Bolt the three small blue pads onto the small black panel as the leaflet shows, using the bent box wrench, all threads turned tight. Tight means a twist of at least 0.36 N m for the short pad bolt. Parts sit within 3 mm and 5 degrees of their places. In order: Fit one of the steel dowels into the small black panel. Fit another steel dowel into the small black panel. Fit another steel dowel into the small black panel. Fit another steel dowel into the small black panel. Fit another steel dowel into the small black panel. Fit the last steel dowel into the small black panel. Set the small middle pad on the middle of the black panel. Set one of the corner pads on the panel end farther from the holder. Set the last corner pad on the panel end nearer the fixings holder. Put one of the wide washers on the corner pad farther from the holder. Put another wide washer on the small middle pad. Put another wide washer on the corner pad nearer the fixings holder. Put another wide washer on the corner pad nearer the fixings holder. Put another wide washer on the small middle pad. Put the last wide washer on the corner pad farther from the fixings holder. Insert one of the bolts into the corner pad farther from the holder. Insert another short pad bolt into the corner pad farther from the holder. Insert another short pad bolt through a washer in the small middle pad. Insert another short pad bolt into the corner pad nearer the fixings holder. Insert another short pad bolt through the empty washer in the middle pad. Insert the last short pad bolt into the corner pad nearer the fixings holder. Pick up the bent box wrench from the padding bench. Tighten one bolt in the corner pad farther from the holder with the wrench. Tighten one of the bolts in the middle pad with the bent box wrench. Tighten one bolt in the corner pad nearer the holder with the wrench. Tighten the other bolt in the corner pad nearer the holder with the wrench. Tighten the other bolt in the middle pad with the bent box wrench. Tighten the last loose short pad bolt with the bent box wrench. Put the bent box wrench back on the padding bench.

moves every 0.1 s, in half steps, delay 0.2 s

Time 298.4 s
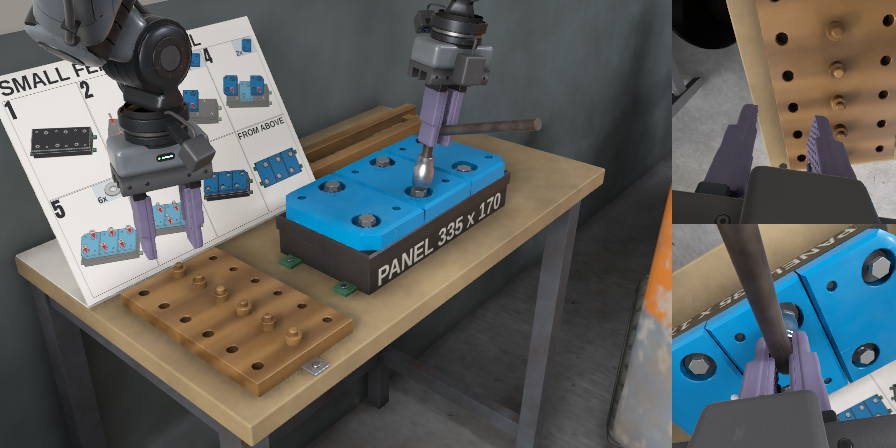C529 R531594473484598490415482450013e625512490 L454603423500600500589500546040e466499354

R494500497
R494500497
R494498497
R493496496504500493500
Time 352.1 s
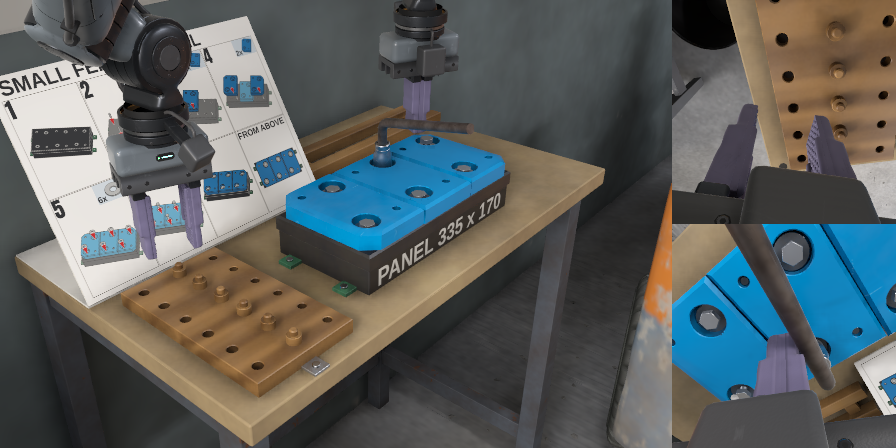C529 R526594487500600500406500465000e612519506 L454603423500600500589500546040e465499354

R471474524514488506500
R465486533519484509500
R469496534519484509500
R484500523511490506500
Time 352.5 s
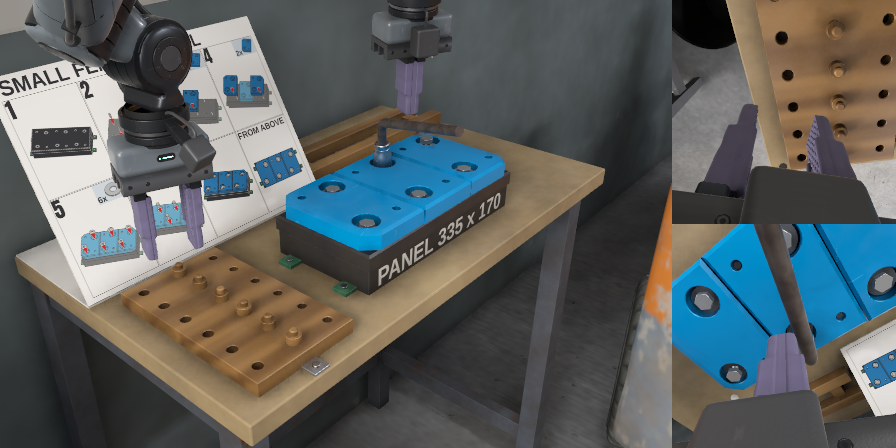C529 R522587491496600508409500459000e607518520 L454603423500600500589500546040e465499354

R496500507
R500502497500500500500
R499500499
hold
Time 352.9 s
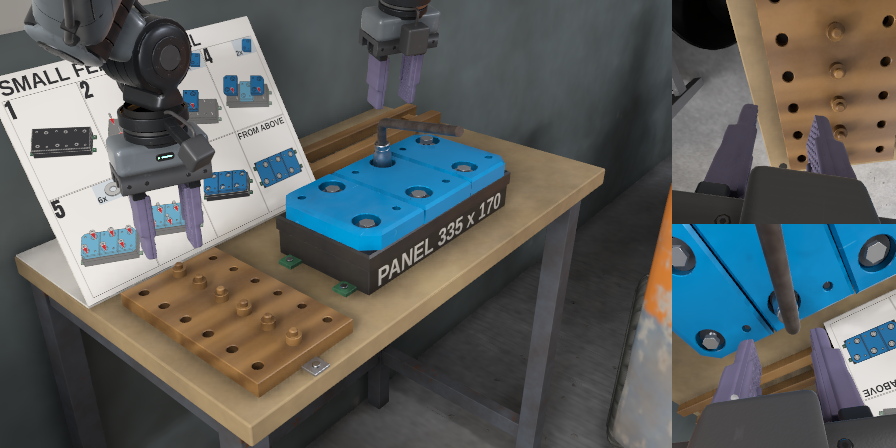C529 R519587495492599514412500453040e603517526 L454603423500600500589500546040e465499354

hold
hold
hold
R494524497500492500500
R492548494500486500500
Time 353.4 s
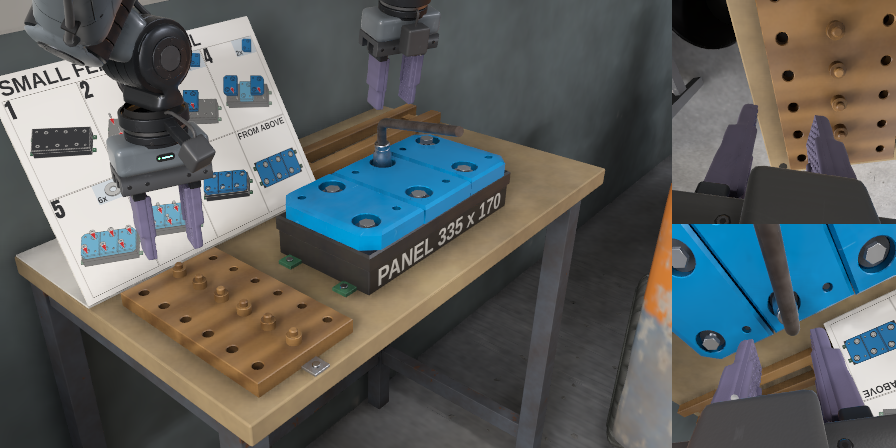C529 R519587495492599515411500454040e603517526 L454603423500600500589500546040e465499354

R493552496500490500500
R499546501500496500490
R507528504
R511508506500500500460
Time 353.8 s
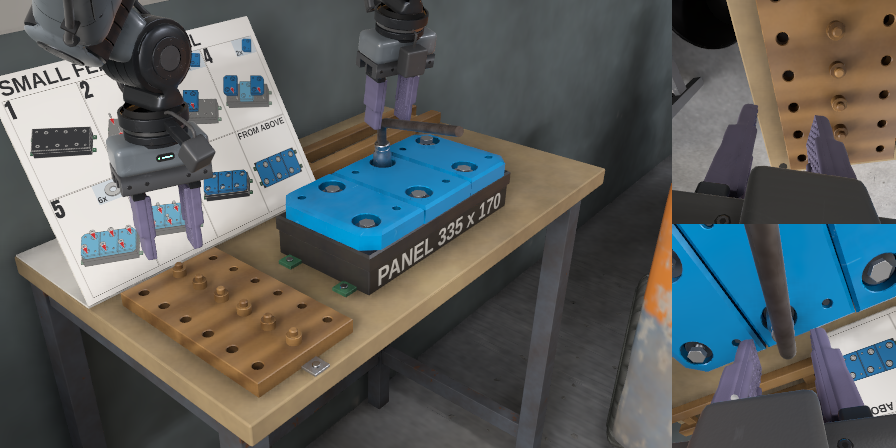C529 R517596494491599514415500447040e600519525 L454603423500600500589500546040e465499354

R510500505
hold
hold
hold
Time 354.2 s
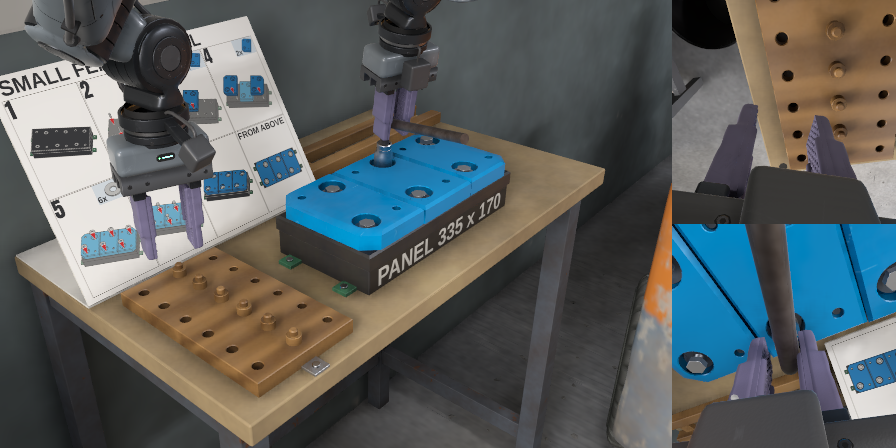C529 R519598495491599514415500447013e602518525 L454603423500600500589500546040e465499354

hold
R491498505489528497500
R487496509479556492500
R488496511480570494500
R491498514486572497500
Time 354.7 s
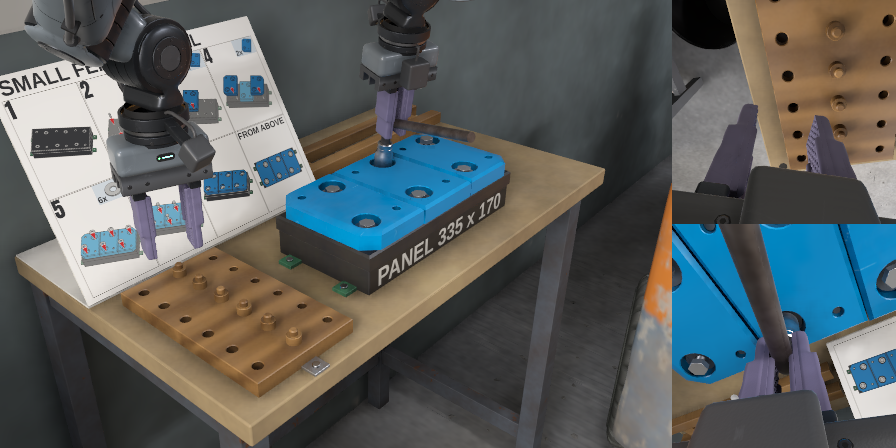C529 R518598495495600508408499461013e605521511 L454603423500600500589500546040e465499354

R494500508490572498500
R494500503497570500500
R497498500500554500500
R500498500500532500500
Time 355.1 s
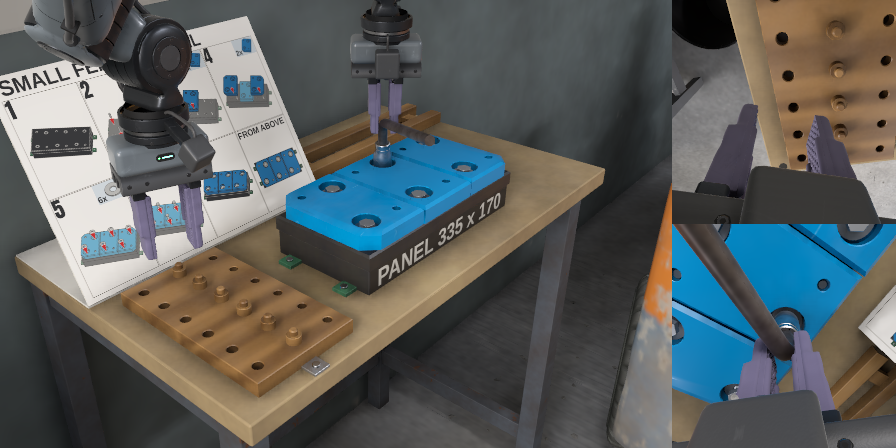C529 R516598497499600499401499514013e604522497 L454603423500600500589500546040e465499354

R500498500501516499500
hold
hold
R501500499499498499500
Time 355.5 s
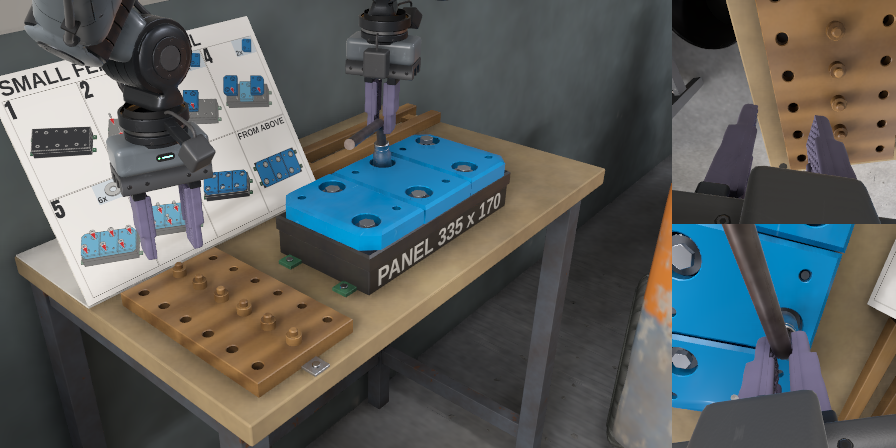C529 R516598497499600500406499533013e604522497 L454603423500600500589500546040e465499354

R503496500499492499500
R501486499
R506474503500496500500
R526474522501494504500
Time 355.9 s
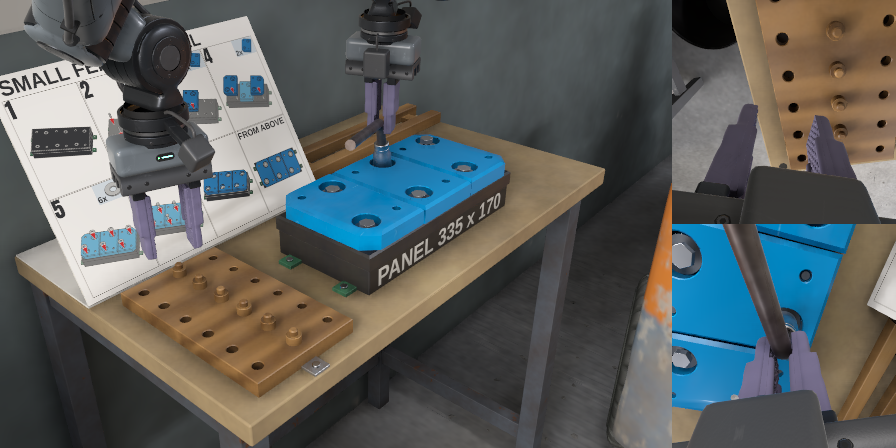C529 R516598497499600500405499530013e604522498 L454603423500600500589500546040e465499354

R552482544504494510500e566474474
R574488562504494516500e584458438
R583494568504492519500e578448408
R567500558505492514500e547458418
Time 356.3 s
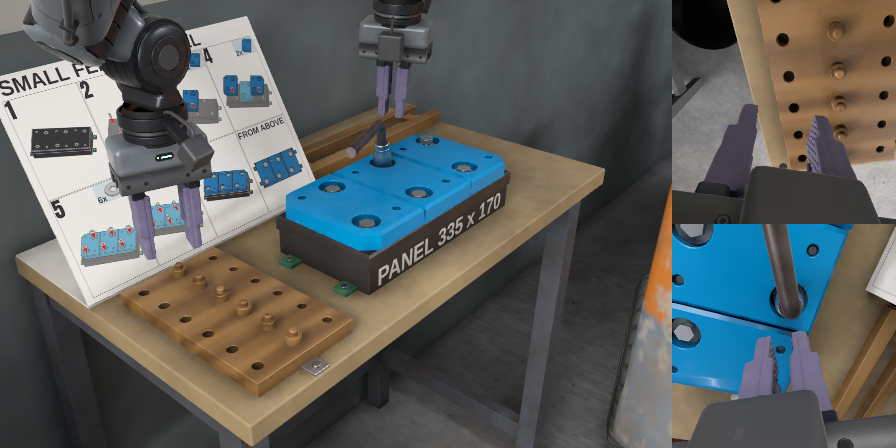C529 R523593504493600501404493526002e617516491 L454603423500600500589500546040e466499354

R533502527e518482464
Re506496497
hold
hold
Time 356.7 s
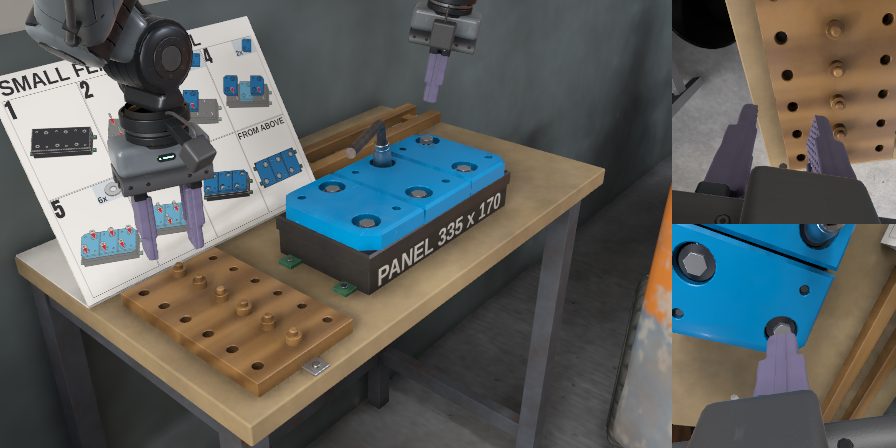C529 R535592513485599503404485522000e623511479 L454603423500600500589500546040e466499354

R477488481503500494540 L500500500
R455478460507500490500
R451480456510500488500
R458490455509502486500
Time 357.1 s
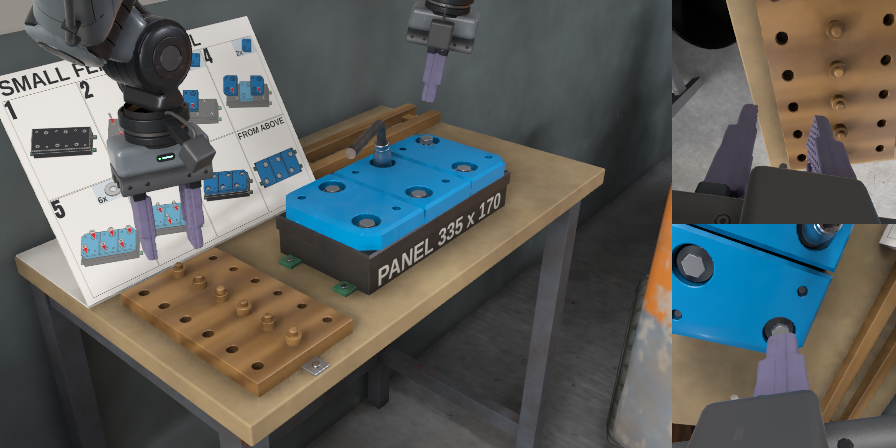C529 R531590510488599504403487522000e623513494 L454603423500600500589500546040e466499354

R456494453508502485500
R454492453509500486500
R455492455509500486500e410520535
R466494466506500489500e436514505
